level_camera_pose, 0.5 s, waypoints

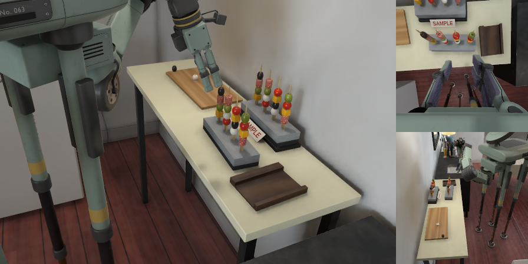R 37 345 815, 34 93 12, 34 0 -94, 45. Base. Camera 598, 2 53 85, 100 -4 0
R509586454534593512534500406045 B500500500

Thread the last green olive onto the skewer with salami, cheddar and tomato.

R507584455538591513534500406050
